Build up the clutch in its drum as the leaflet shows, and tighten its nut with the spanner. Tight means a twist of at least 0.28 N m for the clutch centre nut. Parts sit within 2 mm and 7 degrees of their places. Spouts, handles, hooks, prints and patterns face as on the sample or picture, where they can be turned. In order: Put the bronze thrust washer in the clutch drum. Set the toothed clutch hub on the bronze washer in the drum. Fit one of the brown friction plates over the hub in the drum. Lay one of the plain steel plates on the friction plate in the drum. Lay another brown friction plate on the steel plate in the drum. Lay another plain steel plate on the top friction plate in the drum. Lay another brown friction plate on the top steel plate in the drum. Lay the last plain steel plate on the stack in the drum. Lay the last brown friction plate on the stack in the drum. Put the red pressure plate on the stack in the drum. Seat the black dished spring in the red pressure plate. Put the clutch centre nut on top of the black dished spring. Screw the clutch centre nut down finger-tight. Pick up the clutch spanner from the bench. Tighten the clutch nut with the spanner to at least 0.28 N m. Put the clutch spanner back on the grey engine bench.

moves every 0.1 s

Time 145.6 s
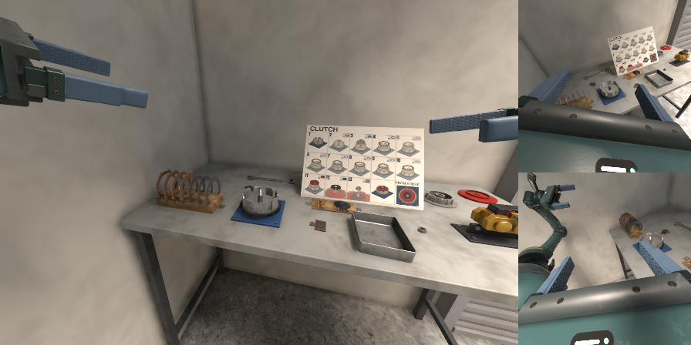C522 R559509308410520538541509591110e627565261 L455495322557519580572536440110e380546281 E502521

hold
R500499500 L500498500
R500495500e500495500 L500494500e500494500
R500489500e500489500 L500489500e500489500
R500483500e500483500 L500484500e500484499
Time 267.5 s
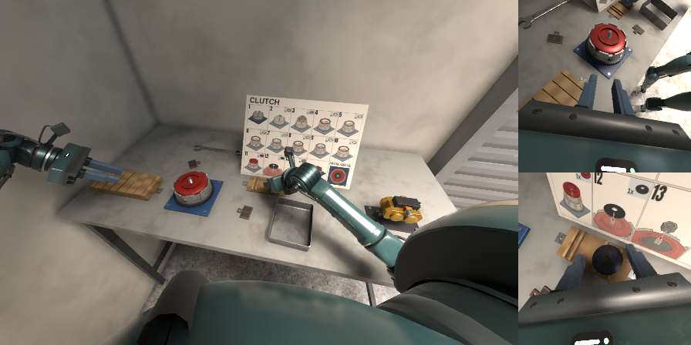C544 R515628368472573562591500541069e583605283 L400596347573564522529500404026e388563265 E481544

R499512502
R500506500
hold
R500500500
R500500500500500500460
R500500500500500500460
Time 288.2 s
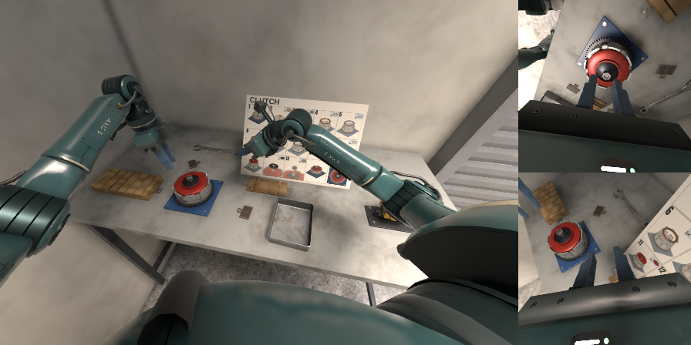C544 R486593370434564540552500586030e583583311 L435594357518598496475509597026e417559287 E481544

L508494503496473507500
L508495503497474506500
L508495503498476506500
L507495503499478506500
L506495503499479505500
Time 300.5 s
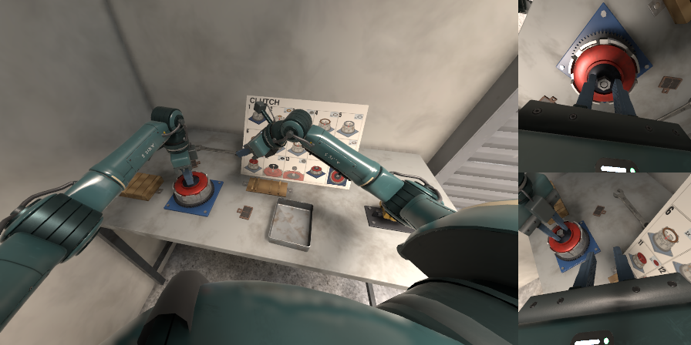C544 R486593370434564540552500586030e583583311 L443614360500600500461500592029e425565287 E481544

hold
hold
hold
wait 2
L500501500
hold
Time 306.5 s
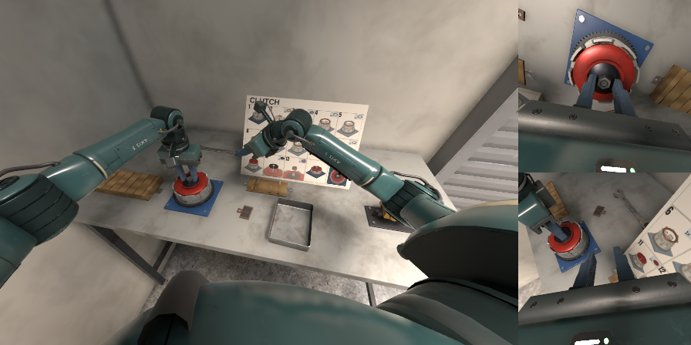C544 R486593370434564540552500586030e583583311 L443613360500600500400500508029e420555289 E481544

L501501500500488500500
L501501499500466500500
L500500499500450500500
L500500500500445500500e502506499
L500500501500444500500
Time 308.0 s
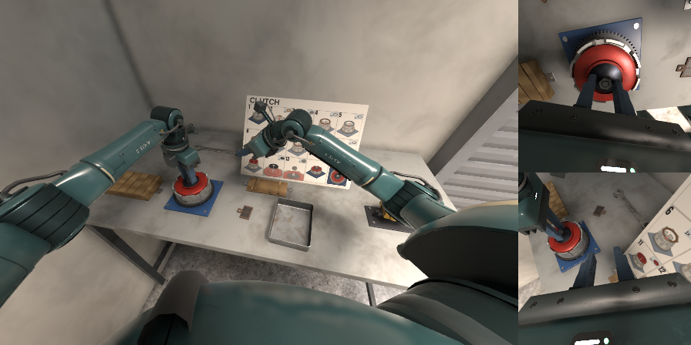C544 R487593370434564540552500586030e583583311 L443613360500600499588499452029e422560288 E481544

L501501500500444501500
L500499500501443501500
L500500500501443500500
L500500500501444500500
L501500500500444500500
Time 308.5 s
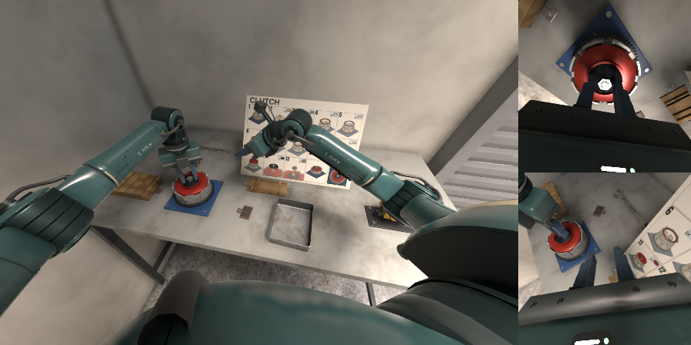C544 R486593370434564540552500586030e583583311 L443614360500600500587500549029e422562288 E481544

L501500500500444500500
L500500500500443500500
L499500500500444500500
L499500500500444500500e505507499
L500500500500444500500
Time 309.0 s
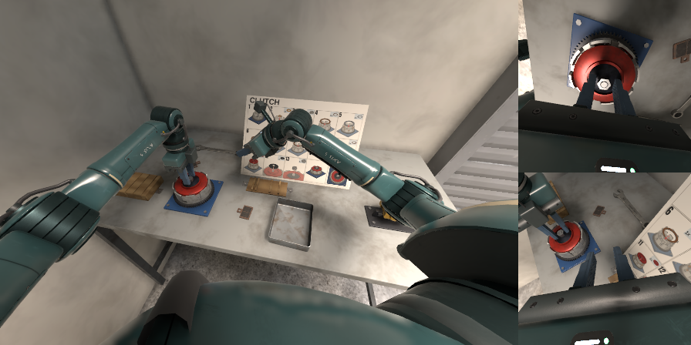C544 R486593370434564540552500586030e583583311 L443614360500600500505500600029e424564288 E481544

L501501500500443501500
L500500500500456501500
L500500499500477500500
hold
L500500500
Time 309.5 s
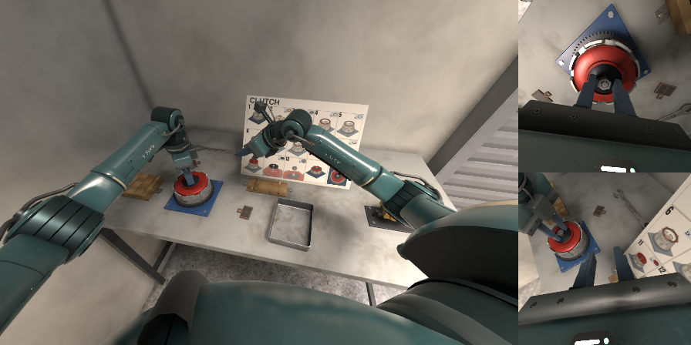C544 R486593370434564540552500586030e583583311 L443614360500600500456500590029e425566287 E481544

hold
L501500501500500500497
L500500500
hold
L499500500500500500497
L500500500
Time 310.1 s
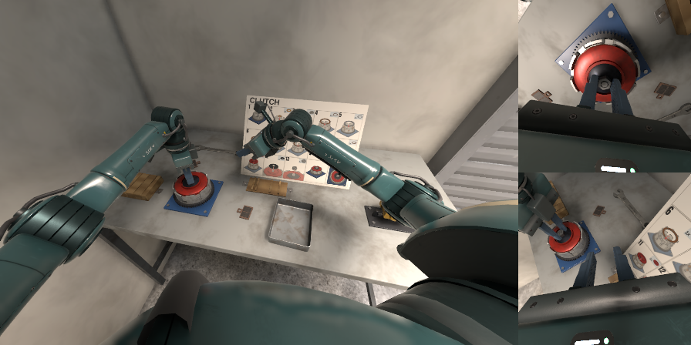C544 R486593370434564540552500586030e583583311 L443614360500600499456500590023e425566287 E481544

L500500500500501500497
hold
L500500500500500500497
hold
hold
L500500500500512500500
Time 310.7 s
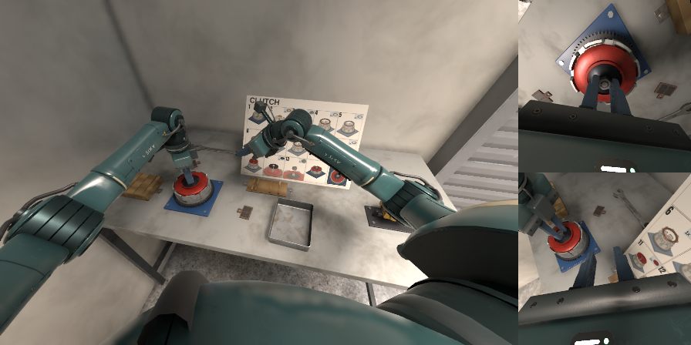C544 R486593370434564540552500586030e583583311 L443614360500600499456501590019e425566287 E481544

L500500500500533500500
L500500500500550500500
L500500500500556500500
L500500500500556500500
L500500500500556500500
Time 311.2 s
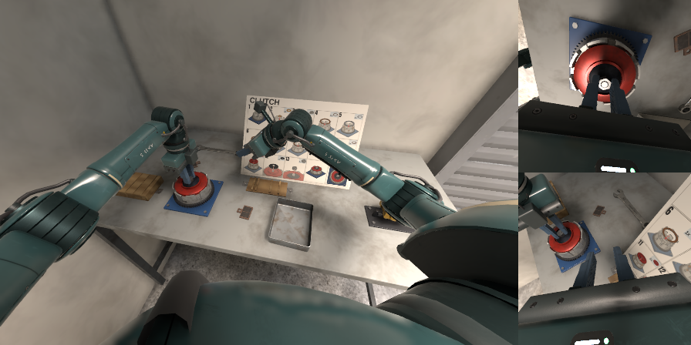C544 R486593370434564540552500586030e583583311 L443614360500600500534500594019e423564288 E481544

L500500500500557500500
L500500500499556500500
L500500500499556500500
L500500500500556500500e499499500
L500500500500556500500
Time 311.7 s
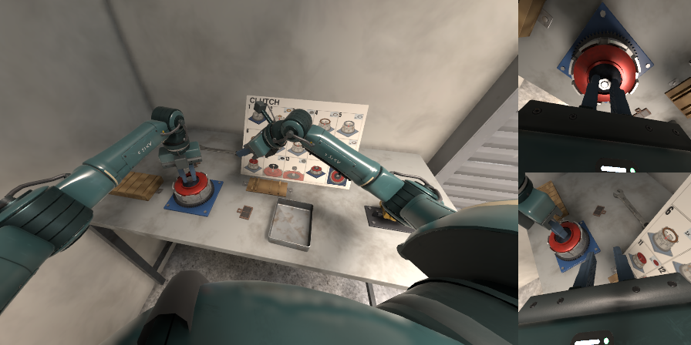C544 R486593370434564540552500586030e583583311 L443614360500600500598500521019e422561288 E481544

L500499500500556500500
L500499500499556500500
L500499500499556500500
L500499500500557500500
L499499500500557499500
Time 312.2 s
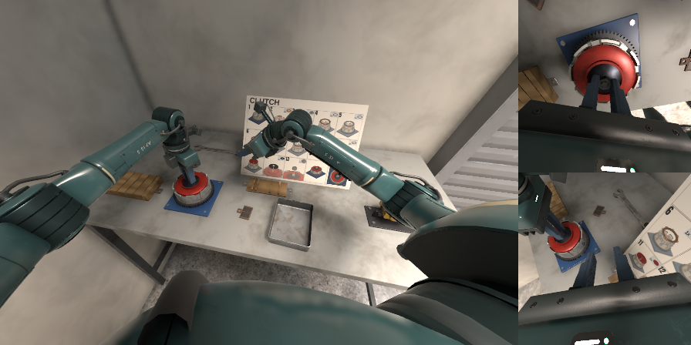C544 R486593370434564540552500586030e583583311 L443614360500600500570500429019e421559288 E481544

L499499500500556500500
L499499500500556500500
L499499500500556500500
L499499500499556500500e501499501
L499499500499556500500
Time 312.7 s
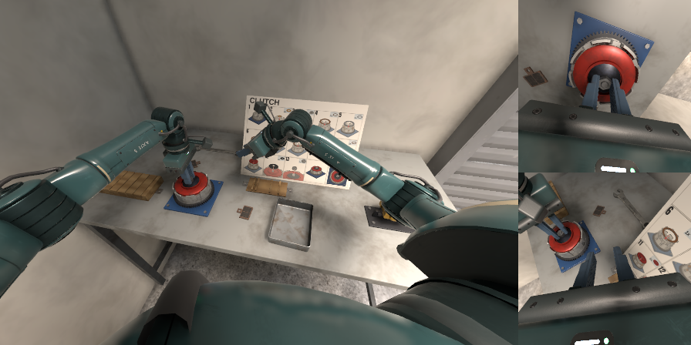C544 R486593370434564540552500586030e583583311 L443614360500600500477500403019e420558288 E481544

L499499500500556500500
L499499500500557500500
L499499500500557500500
L499499500500557500500
L499499501500556500500
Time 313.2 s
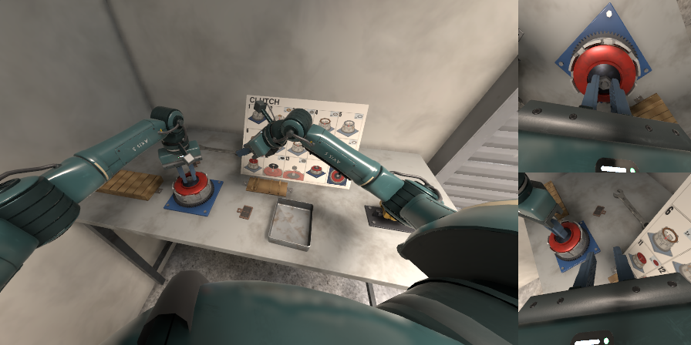C544 R486593370434564540552500586030e583583311 L443614360500600500405500468019e419556288 E481544

L499499501500544501500
L500499501500523501500
hold
hold
L499499500500499500510
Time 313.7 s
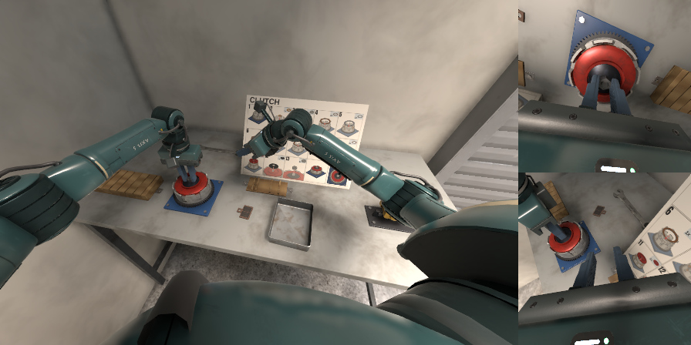C544 R486593370434564540552500586030e583583311 L443614360500600499400500508019e420555289 E481544

hold
L500500500
hold
L501500500500496500500
L501500500500478500500
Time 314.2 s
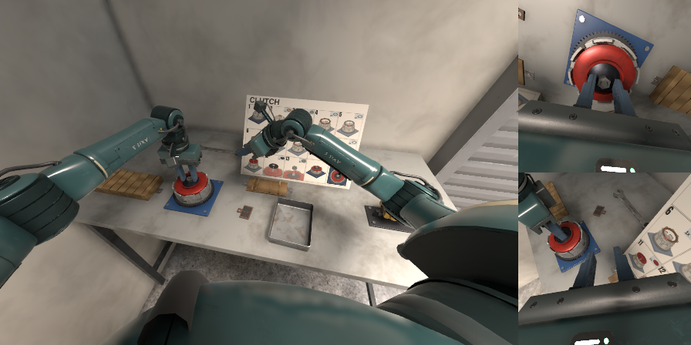C544 R486593370434564540552500586030e583583311 L443613360500600499400500505029e420555289 E481544

L500500500500459500500
L500501500501448500500
L500501500501445500500e500506499
L500500500500445500500
L500500500500445500500
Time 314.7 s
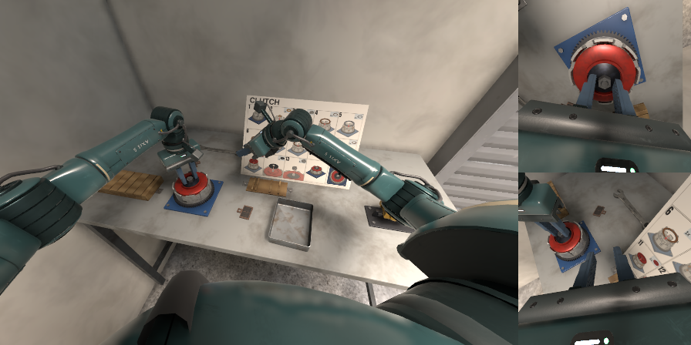C544 R486593370434564540552500586030e583583311 L443614360500600500431500427029e420557289 E481544

L500500500500445501500
L500500500500445500500
L500500500500446500500
L500500500500445500500
L500500500501445500500
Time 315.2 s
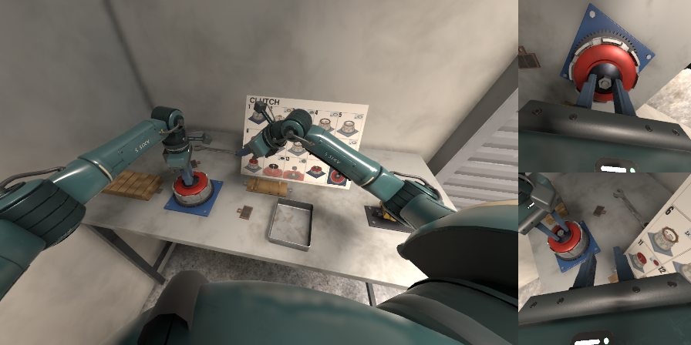C544 R486593370434564540552500586030e583583311 L443614360500600499522499402029e421558289 E481544

L500500500501445500500e500506499
L499500500500445501500
L501500500500445500500
L501500500500446500500
L500500500500449500500
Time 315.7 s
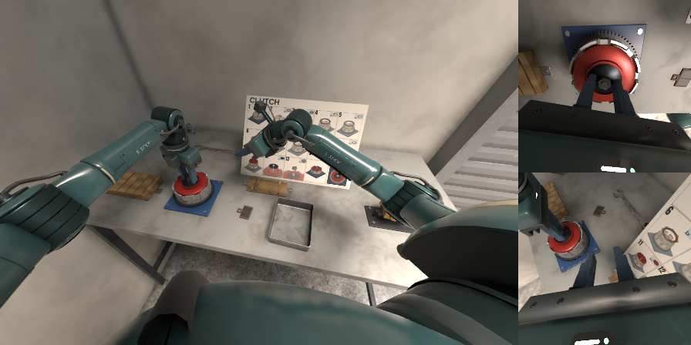C544 R486593370434564540552500586030e583583311 L443614360500600500593500464029e421560288 E481544

L500500500500467501500
L500500500500487500500
L500500500500498500500
hold
L500500500500500500497
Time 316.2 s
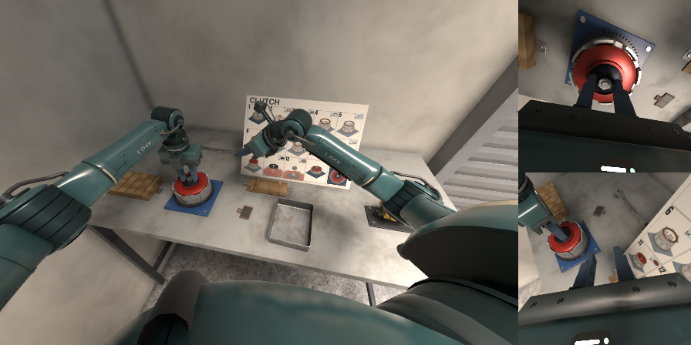C544 R486593370434564540552500586030e583583311 L443614360500600499600500493029e422560288 E481544

hold
L500499500500500500497
hold
L500500500500500500497
hold
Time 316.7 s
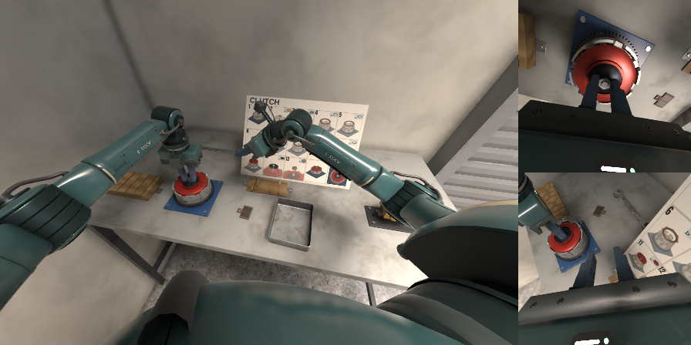C544 R486593370434564540552500586030e583583311 L443613360500600499600500493020e422560288 E481544

L500500500500500500497
hold
L500500500500503500500
L500500500500519500500
L500500500500536500500
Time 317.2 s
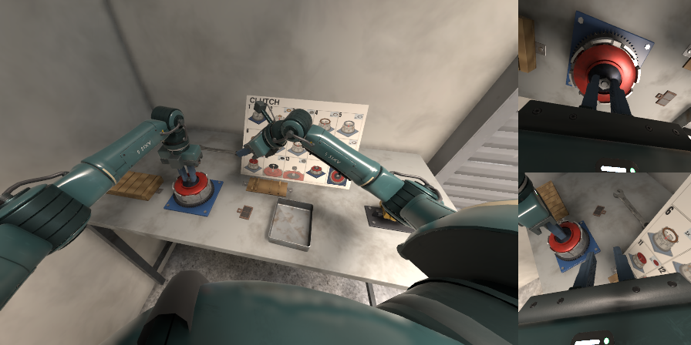C544 R486593370434564540552500586030e583583311 L443614360500600499599500483019e422560288 E481544

L500500500500544500500
L499500500500546500500
L499500500500547500500e499500500
L499500500500544500500
L499500500500528500500
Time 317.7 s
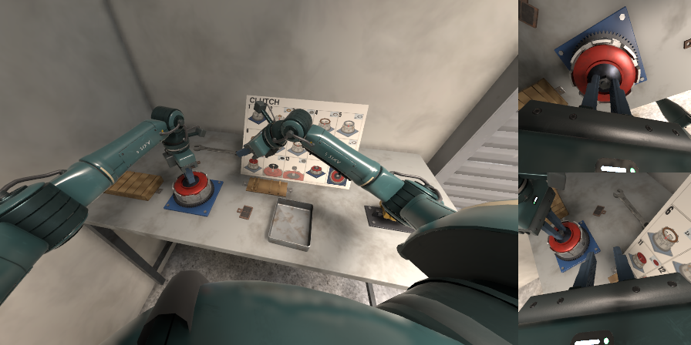C544 R486593370434564540552500586030e583583311 L443613360500600500556500417019e421559288 E481544

L499500500500511500500
hold
hold
L499500500500500500511
hold
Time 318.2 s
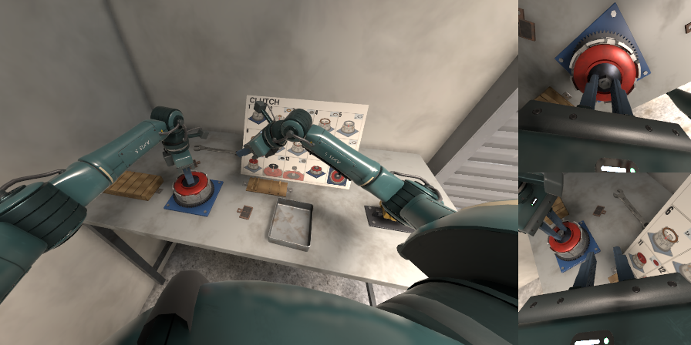C544 R486593370434564540552500586030e583583311 L443614360500600500548500412027e421559288 E481544

L500500500
hold
hold
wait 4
L501501500
hold
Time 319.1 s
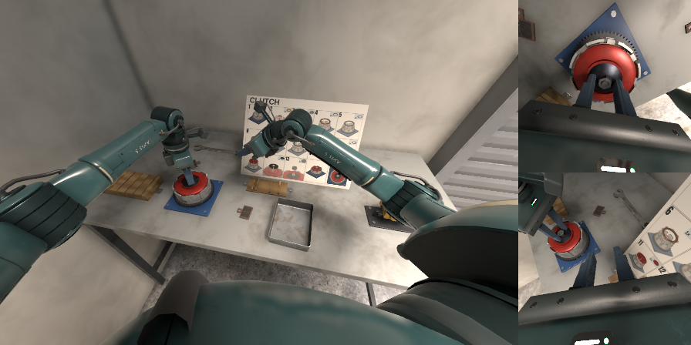C544 R486593370434564540552500586030e583583311 L443614360500600500548500412030e421559288 E481544

hold
hold
L500495500
L500489500
L499480500502501496500
L496476500504502491500
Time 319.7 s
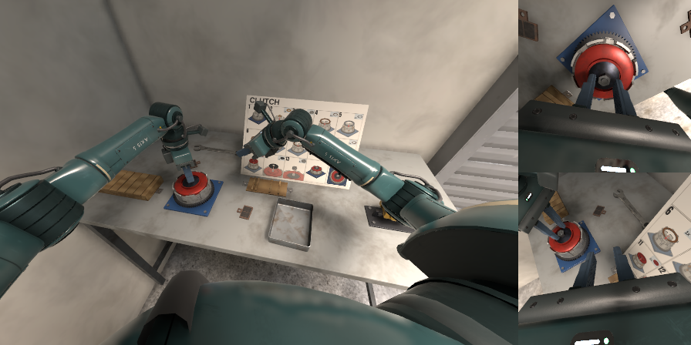C544 R486593370434564540552500586030e583583311 L443610360502600501547500412030e419558288 E481544

L486480496505503487500
L476488493506504484500
L469493491507504483500
L467494490507504484500
L467494490507504484500
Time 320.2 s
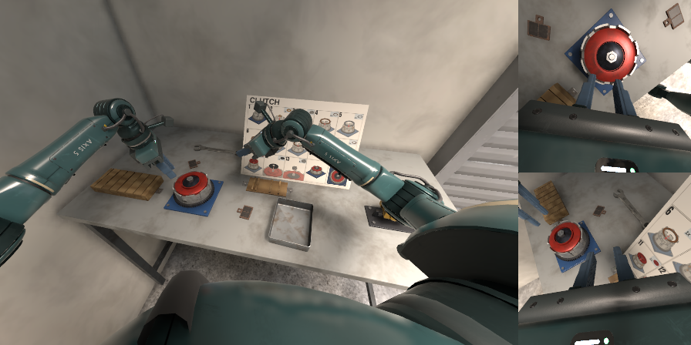C544 R487593370434564540552500586030e583583311 L431602357528595511541498409030e401561278 E481544

L468494490506504484500
L467494490506504483500
L467494490507504484500
L467494489507504484500
L468492490507504484500
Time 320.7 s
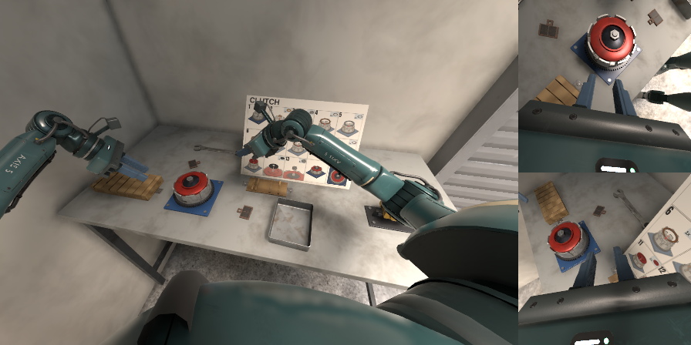C544 R487593370434564540552500586030e583583311 L414599351556581519534499406030e391565267 E481544

L469493490506503484500
L471493491505503486500
L479495493504503490500
L487496496503502493500
L495499498
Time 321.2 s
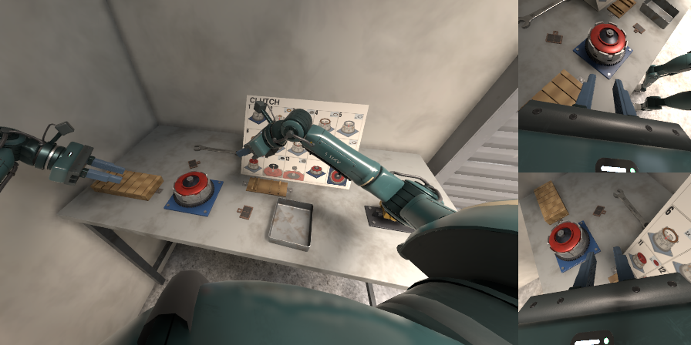C544 R487593370434564540552500586030e583583311 L401596347573565522529500404030e389564266 E481544

hold
L500500500
hold
hold
B501503495
B503507487
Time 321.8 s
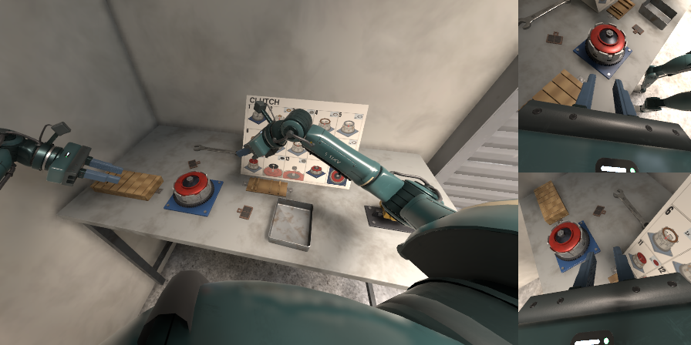C544 R486593370434564540552500586030e583583311 L401596347573564522529500404030e389564266 E481544

B505512477
B507517468
B509522459
B511526451
B512529445
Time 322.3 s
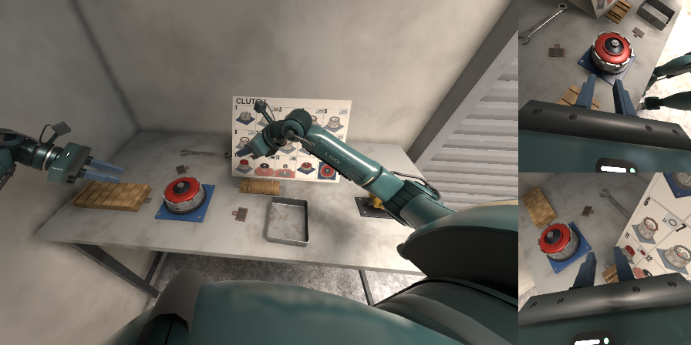C544 R486593370434564540552500586030e583583311 L401596347573564522529500404030e389564266 E481544

B514532439
B515534434
B516536430
B517537428
B517538427
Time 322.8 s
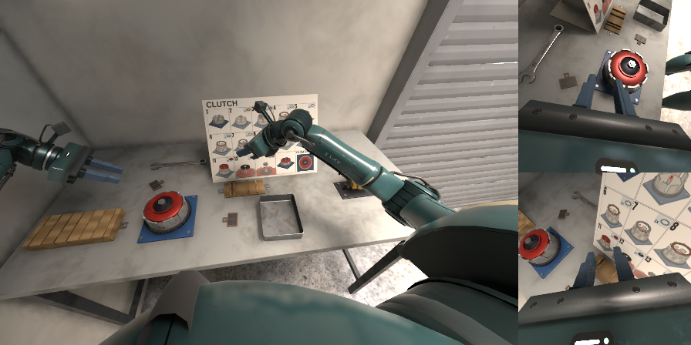C544 R486593370434564540552500586030e583583311 L401596347573564522529500404030e389563266 E481544

B517538428
B516537430
B516535433
B514533437
B513530443
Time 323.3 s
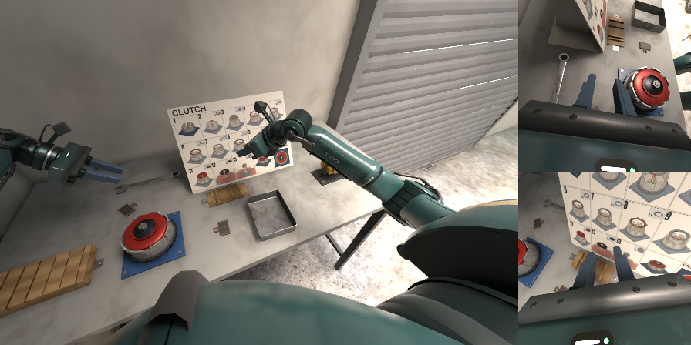C544 R487593370434564540552500586030e583583311 L401596347573564522529500404030e389563266 E481544

B511526449
B510522457
B508518465
B505514474
B503508484
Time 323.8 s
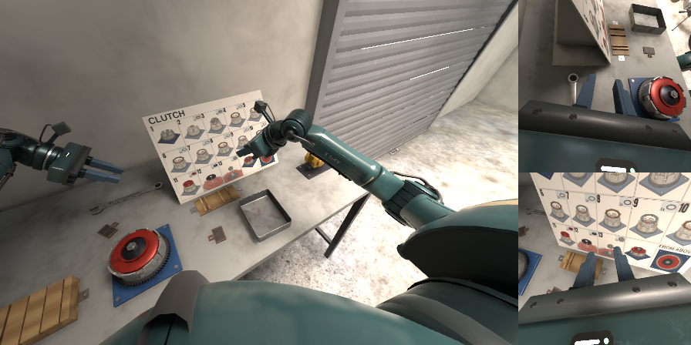C544 R487593370434564540552500586030e583583311 L401596347573564522529500404030e389563266 E481544

hold
hold
hold
hold
hold
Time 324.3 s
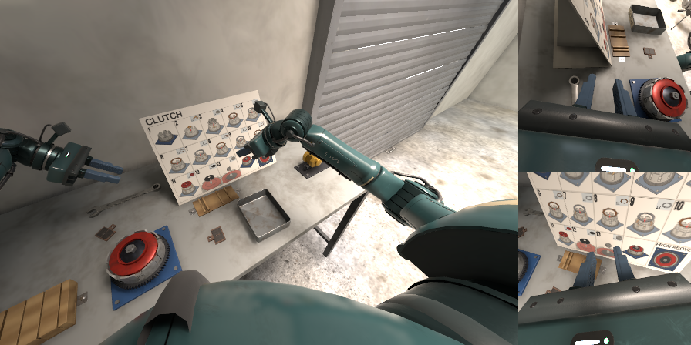C544 R486593370434564540552500586030e583583311 L401596347573564522529500404030e389564266 E481544

hold
hold
R500505500e500505500 L500505500e500505500
R500513500e500513500 L500513500e500513500
R500522500e500521499 L500522500e500520500
R500526500e500523499 L500526500e501523500
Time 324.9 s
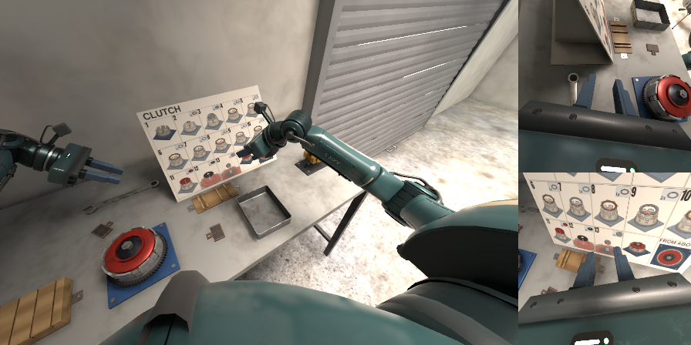C544 R486594370434564540552500586030e583582311 L401597347573564522529500404030e389563266 E481544

R500526500e501523499 L500526500e501523500
R500523500e500522500 L500523500e501522500
R500521500e500521500 L500521501e500521500
R500517500e500520501 L500516500e499520500
R500509500e500514502 L500509500e499514500
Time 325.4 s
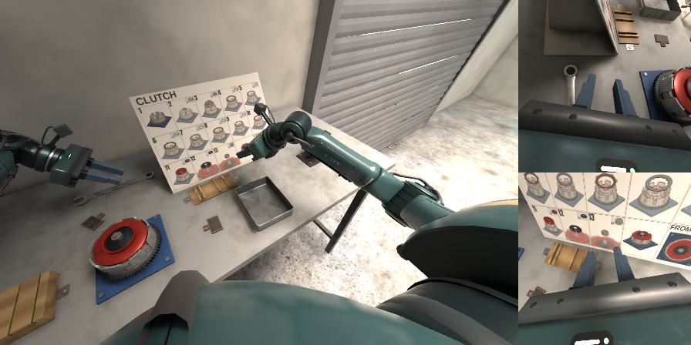C544 R486594370434564540552500586030e583582310 L401596347573564522529500404030e389563266 E481544

hold
R500499500 L500499500
hold
hold
hold
B501503500
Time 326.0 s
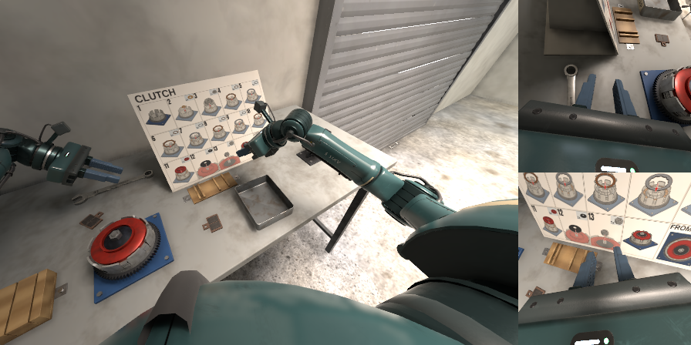C544 R486593370434564540552500586030e583583311 L401596347573564522529500404030e389563266 E481544

B503510500
B506519499
B509526498
B510530498
B511532498
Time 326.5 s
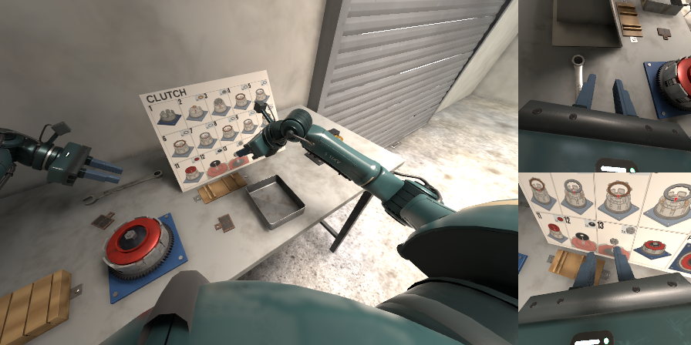C544 R486593370434564540552500586030e583583311 L401596347573564522529500404030e389564266 E481544

B510531498
B509527499
B507520499
B504512499
hold
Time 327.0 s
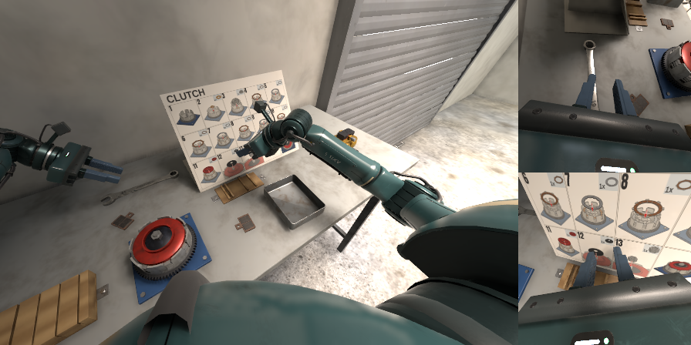C544 R487593370434564540552500586030e583583311 L401596347573564522529500404030e389563266 E481544

hold
hold
hold
hold
hold
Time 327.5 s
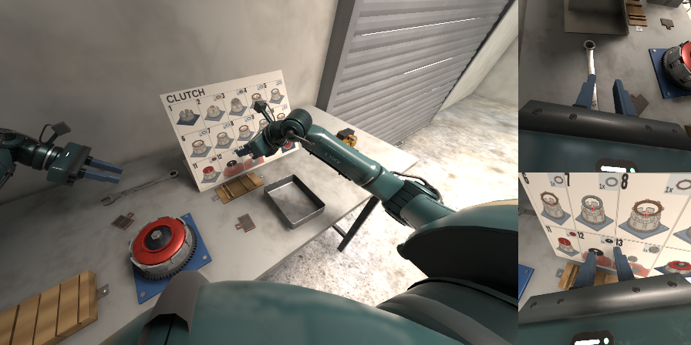C544 R486593370434564540552500586030e583583311 L401596347573564522529500404030e389564266 E481544

L501501502499498503503
L502502504498496505500
L504503507496493509500
L505504509494490512500
L505504510493489514500
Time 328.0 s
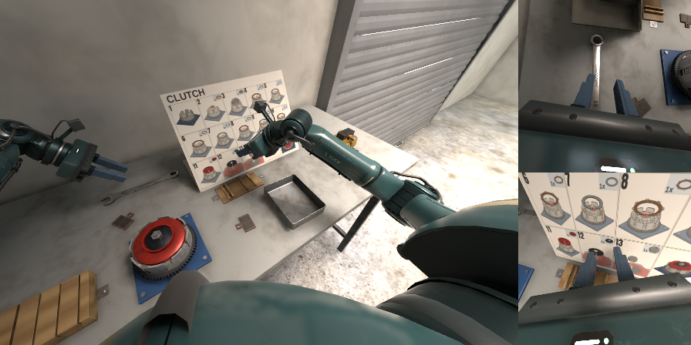C544 R486593370434564540552500586030e583583311 L402597350560576525540498408033e388564265 E481544

L504504510493489514500
L505505510494490514500
L505505509494490514500
L504503507495492511500
L502501505497494508500
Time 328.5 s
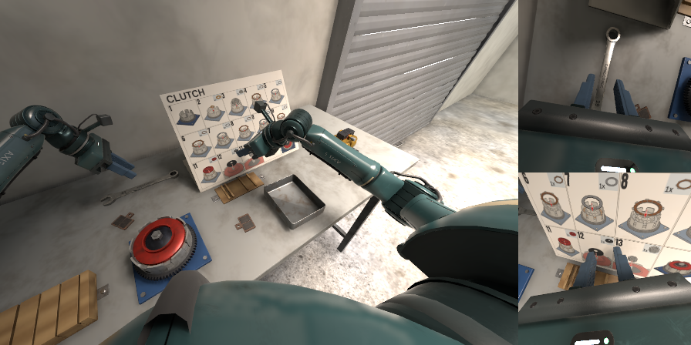C544 R486593370434564540552500586030e583583311 L405599355538590524555500416033e389561267 E481544

L501501503498497504500
hold
hold
hold
L503504499500501500500
L506510500500503500500
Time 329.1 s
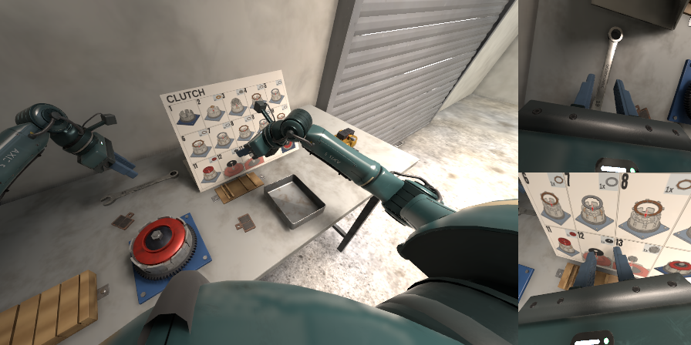C544 R486593370434564540552500586030e583583311 L405600355535591524556500417033e390561268 E481544

L509518501500503500500
L510524503500503500500
L508525503
L506523503
L503517502
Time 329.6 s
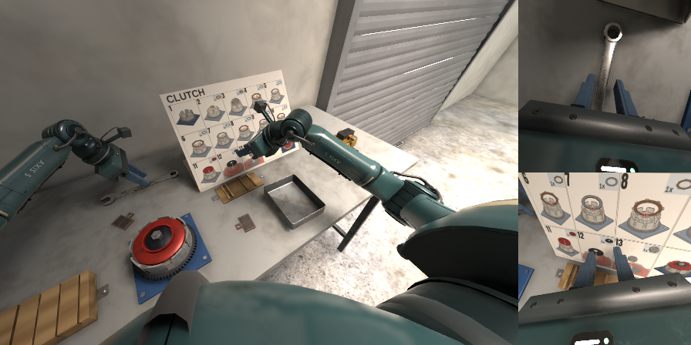C544 R486593370434564540552500586030e583583311 L409611356536591522552500415033e393565269 E481544

L502513501
L500510500
L500509500
hold
hold
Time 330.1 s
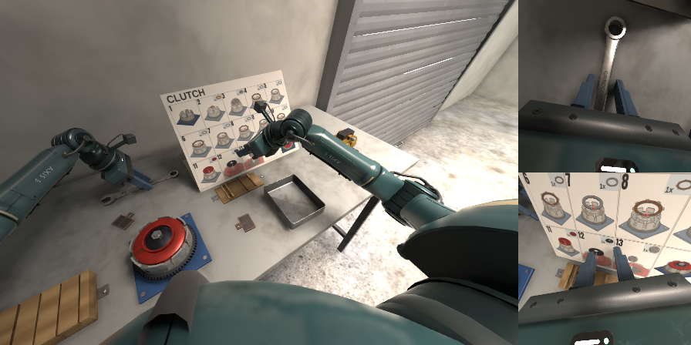C544 R486593370434564540552500586030e583583311 L410615357536591522552500415033e394567270 E481544

hold
L500504500500500500467
hold
hold
hold
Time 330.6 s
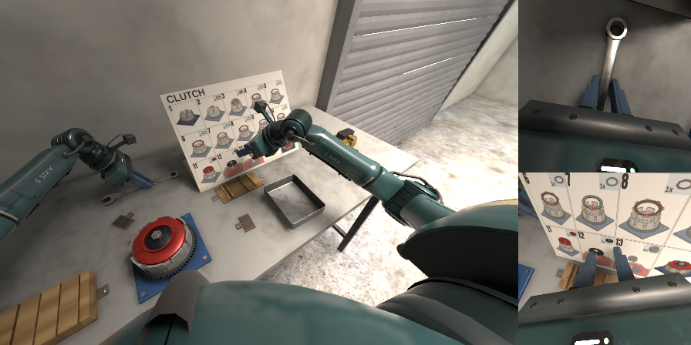C544 R486593370434564540552500586030e583583311 L410615357536591522552500415019e394567270 E481544

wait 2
L500498500
L500490500
L502477498500499500500
L506466494500498500500
L516466480500496500500
